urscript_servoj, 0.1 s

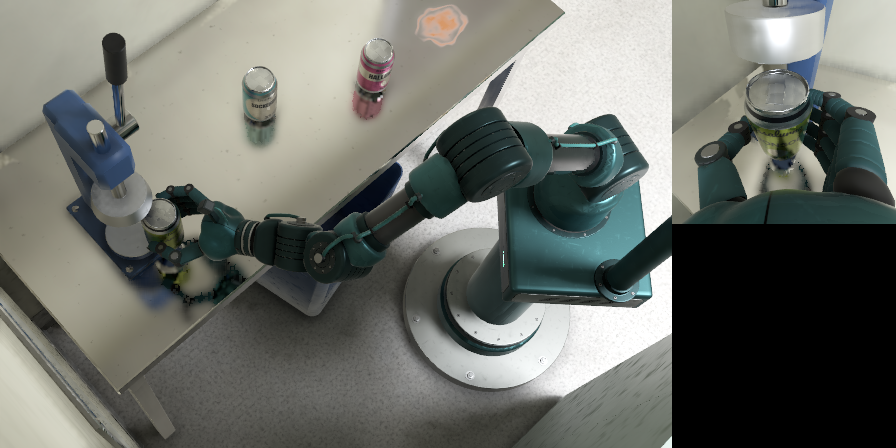R joints -28 44 93 42 -15 121, 801 175 984, 91 -25 -34, -26 -97 0, 60, tips 0 -45 144, 35 31 146, 12 33 146, -12 34 146, -35 33 146. Camera 611 726 2373, -7 -38 -92, -100 -3 8
servoj([-0.4933, 0.7630, 1.6279, 0.7343, -0.2699, 2.1146])
rq_move(133)
set_thumb([0.000, -0.045, 0.144])
set_index([0.035, 0.031, 0.146])
set_middle([0.012, 0.033, 0.146])
set_ring([-0.012, 0.034, 0.146])
set_little([-0.035, 0.033, 0.146])

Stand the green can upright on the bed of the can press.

servoj([-0.4506, 0.8098, 1.5207, 0.6858, -0.2467, 2.0499])
rq_move(162)
set_thumb([0.000, -0.035, 0.144])
set_index([0.035, 0.029, 0.145])
set_middle([0.012, 0.029, 0.146])
set_ring([-0.012, 0.029, 0.146])
set_little([-0.035, 0.028, 0.146])
